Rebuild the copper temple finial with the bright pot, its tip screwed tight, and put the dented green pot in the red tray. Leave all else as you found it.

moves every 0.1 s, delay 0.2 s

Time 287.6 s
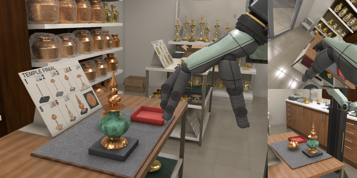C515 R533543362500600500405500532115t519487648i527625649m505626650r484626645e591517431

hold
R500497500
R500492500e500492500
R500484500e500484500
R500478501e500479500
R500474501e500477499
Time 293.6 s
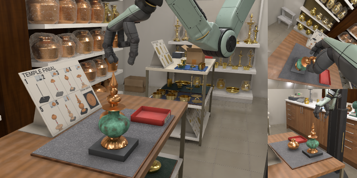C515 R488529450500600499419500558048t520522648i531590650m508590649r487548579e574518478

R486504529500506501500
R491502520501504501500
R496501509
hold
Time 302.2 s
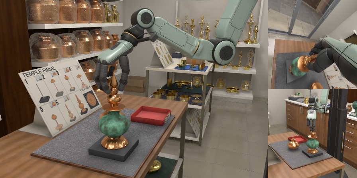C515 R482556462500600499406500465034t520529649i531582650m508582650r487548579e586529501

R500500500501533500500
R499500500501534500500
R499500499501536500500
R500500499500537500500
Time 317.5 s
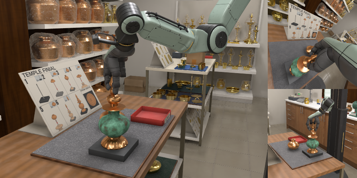C515 R482556462499600500470500595034t519530649i531583650m508582650r487548580e568515479

Ri500496500m500495500
Rt500504500i500496500m500495500
Rt500499500i500496500m500495500
Ri500496500m500499500
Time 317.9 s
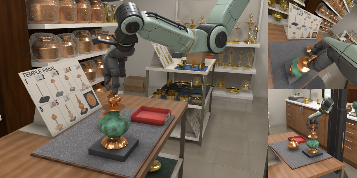C515 R482556462500600500470500595025t519533649i531578650m508577650r487548580e568515479

Ri500496500
Ri500496500
Ri500498500
Rt500506499m500497499r500500499
Rt501509498i499498499m500495498r500500496
Rt500507499m500496499
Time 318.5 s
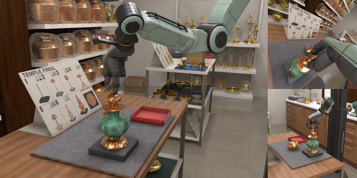C515 R482556462500600500470500595023t520532649i531574650m508576650r487548579e567515479

R500500500500490500500t500507499i499497499r500500496
R500500500500473500500t500508498i500496498m499496498r500500497
R501500500500462500500t500510498i500495499m499495498r500500497
R501500500500460500500t501511497i499495498m500494497r500501497
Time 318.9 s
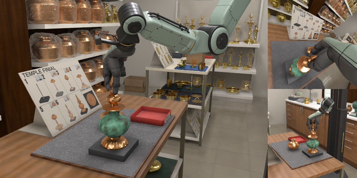C515 R482556462500600500452500588021t520534649i530574650m508575650r487548574e572519481

R500500500500460501500t500511497i499494498r500501497
R500501500500460501500i499493498r500501497
R500500500499462500500r500501497
R500500501499463500500
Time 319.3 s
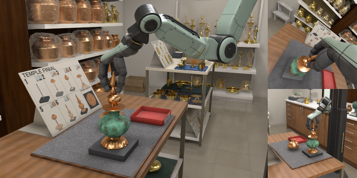C515 R482556462500600501410500544020t520535648i531573649m508575649r487550570e583527491

R500500501499464501500
R500500500499465501500i499494498m499494498r500502499
R501500501500466500500
R500500501500466500500
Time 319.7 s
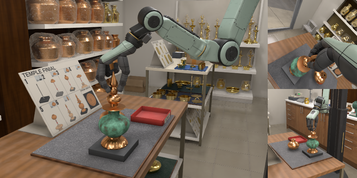C515 R482556462500600500400500490020t520535648i531573650m508575649r487551568e587529499

R500500501499466500500
R500500501499466500500
R500500501499465500500
R500500501500464499500
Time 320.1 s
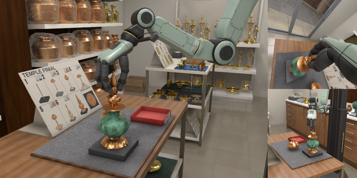C515 R482556462499600501419500442020t520535648i531573650m508575650r487552568e583528502

R499501501500462499500
R499501501499461499500
R500500501499460499500
R499500501500459499500
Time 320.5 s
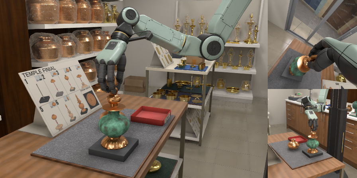C515 R482556462499600500464500407020t520535648i531573649m508574649r487552568e570523504

R499501501500458499500
R499500501500459499500
R499500500500461499500
R500500500500474500500
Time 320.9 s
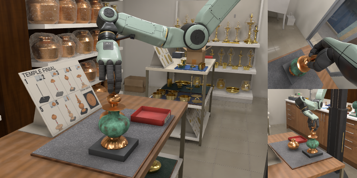C515 R482556462499600500526500403020t520535648i531573649m508574649r487552568e554511502

hold
hold
R499500501501501499500t499509498i499495499m500496499
R499500501501502499500t500503499i500498499m500498499
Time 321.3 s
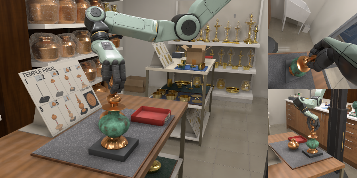C515 R482556462499600499547500412020t520535648i531573649m508574649r487552568e548505500

R499500500500502500500t501500500i500500499m500500499
R500500500500505500500t500499500i500501500m500501500
R500500501500519500500t500499500m500501500
R500500501500533500500t500499500i500501500m500501500
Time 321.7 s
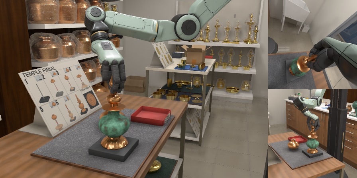C515 R482556462500600500543500410022t520534648i532575649m508575649r487552568e549506501

R501500500500540500500t500497500i500502500m500503500
R501500500499541501500t500496500i499507500m500506500r500499503
R500500500499541501500t500497500i499507500r500498506
R500500500500540500500i499504500r500499506
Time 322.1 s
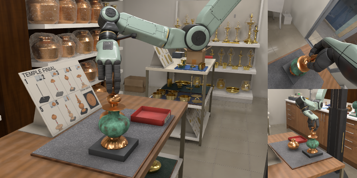C515 R482556462500600500488500401029t520531648i532578650m508579649r487552568e563518504

R501501499500539500500r500499506
R501501499500538501500m500501500r500499505
R500500500500536501500r500498505
R500500500500535500500
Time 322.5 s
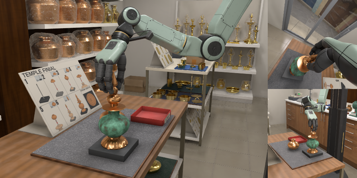C515 R482556462500600500433500425034t520530648i531583650m508582650r487550577e578527504

R500501500500534500500
R500501499501534501500
R501500499501534500500
R501500499501534500500
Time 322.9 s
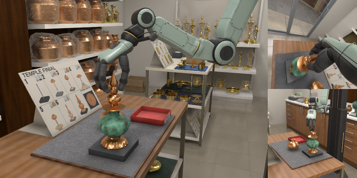C515 R482556462500600499405500470034t520529648i531583650m508583650r487548579e586529501

R500500499501535500500
R500500500501535500500
R500500500501535500500
R500501499501537500500
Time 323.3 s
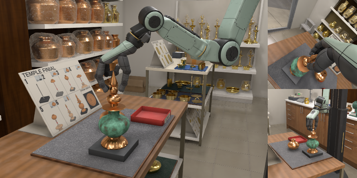C515 R482555462500600499403500523034t520529648i531583650m508583650r487548580e586529495

R500500499501539499500
R500500499501539499500
R500500499501540499500
R500500500501541499500
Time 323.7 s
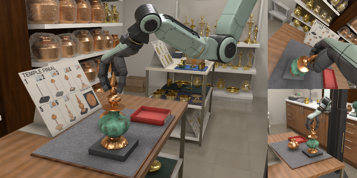C515 R482556462499600499431500573034t520529648i531582650m508583650r487548580e578523486

R500499500501531499500
R500499500501515499500
hold
R501499500
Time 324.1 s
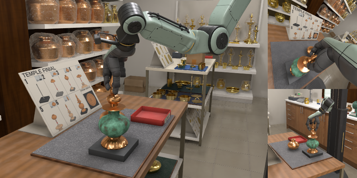C515 R482556462499600500469500595034t520529648i531582650m508583650r487548580e568515479

hold
hold
Rt500501500i500499500m500499500
Rt500504500i500496500m500496500
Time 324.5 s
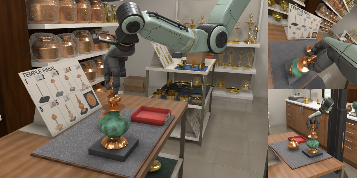C515 R482556462499600500469500595034t520529648i531582650m508583650r487548580e568515479

hold
Rt500504500i500496500m500496500
Rt500503500i500496500m500496500
Rt499503500i500496500m500496500
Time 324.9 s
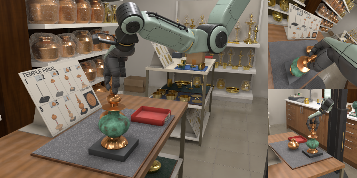C515 R482556462499600500469500595026t520533648i531578650m508579650r487548580e568515479

Rt499498500i500496500m500496500
Ri500495500m500495500
Rt500503500i500499500m500499500
Rt501509499i499498499m500498499r500500498
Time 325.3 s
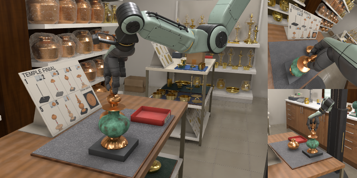C515 R482556462499600500469500595023t519532649i531574650m508575650r487548580e568515479

Rt501513497i499496498m500496497r500500496
Rt501513497i499495498
R500500500500497500500t501513497i499493498m500493498r500500496
R500500501500482500500t501512497m500493498r500500497
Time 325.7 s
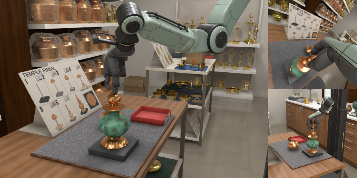C515 R482556462499600500469500595020t519536648i530574650m508575649r487548576e568515479

R500500501500467500500r500500497
R500500500500460500500r500501497
R500500500500459500500
R500500500500460501500t500512497r500501497
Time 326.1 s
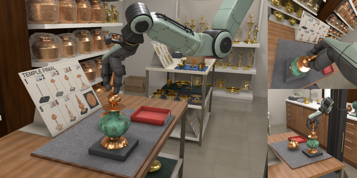C515 R482556462500600500433500574019t520535649i530574650m508574650r487549572e576522485

R500501501500461501500
R500500500499463500500r500501497
R500500500499464500500
R500501501499465501500
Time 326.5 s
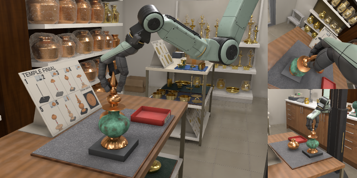C515 R482555462500600500403500524019t520535649i530574650m508574650r487550569e585528494

R500500501499466501500r500501499
R500500500500466500500
R500501500500466500500
R500501500499466500500
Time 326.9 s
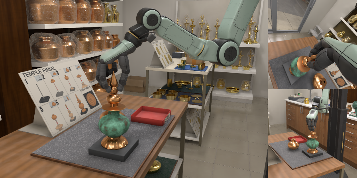C515 R482555462500600501404500471019t520535649i530574650m508574650r487551567e586529500

R500500501499465500500
R500501501500464500500
R500501500500463499500
R500500500500462499500
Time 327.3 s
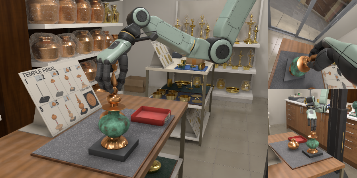C515 R482556462499600501433499426019t520535649i530574650m508574650r487551567e579527503

R499501501500461499500
R499501501500460499500t499512497m500495498
R500501500500459499500
R500501500500459499500
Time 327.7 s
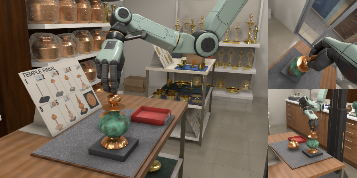C515 R482555462499600500487500401019t520535649i530574650m508574650r487551567e564519504

R499501500500458499500
R499500500500466499500
R500500500501483499500
hold
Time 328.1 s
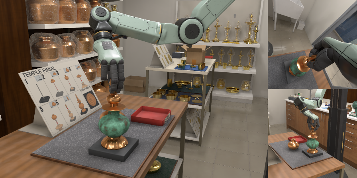C515 R482555462499600499544499410019t520535649i531574650m508574650r487551567e549506501

hold
R500500500500502499500t498510498i500495499
Rt500504499i500498499m500498499
R499500500500502500500t501500500i500501500m500501500
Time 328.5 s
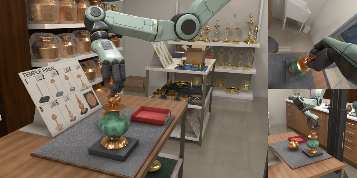C515 R482555462500600500547500412020t519535649i531574650m508574650r487551567e548505500

R500500500500505500500t501499500
R500500500500519500500t500499500i499501500m500501500
R500501500500534500500t500499500
R500500501500540500500t500498500i500502500m500503500
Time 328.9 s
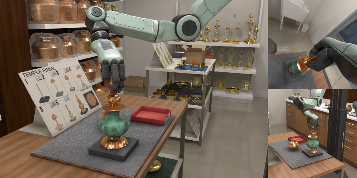C515 R482555462500600500534500406023t520533649i531576650m508575650r487551567e551509502

R501500501500541500500t500494500i500507500m500507500r500499503
R501500500500541501500t500495500i500508500r500498507
R501501499500540501500t500498500i500505500r500497508
R501501499500539500500t500501500i500501500r500498508
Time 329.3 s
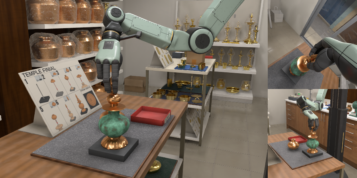C515 R482555462500600500480500402032t520529649i531581650m508580650r487551569e563518504

R500500500500538500500i500499500
R500500500500536501500r500500503
R500500500500535501500r500500502
R501500500500535501500
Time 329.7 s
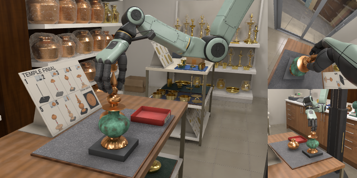C515 R482555462500600500424500435035t520529649i531583650m508583650r487548578e580528503

R500501499501534500500
R500501499501534500500
R500500499501535501500
R500500500501535500500
